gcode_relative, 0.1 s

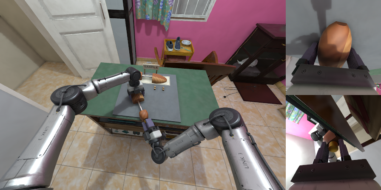R 417 7 33, 88 47 0, -23 44 -86, 32. L 603 99 31, -21 -11 -97, 46 -89 0, 83. Camera 231 9 597, 56 7 -83, 12 -99 0

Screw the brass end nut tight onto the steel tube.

T1 G91 G1 X0.0 Y0.0 Z0.0 A0.0 B0.0 C0.0 S0.0
T2 G91 G1 X0.0 Y0.0 Z0.0 A0.0 B0.0 C0.0 S43.2
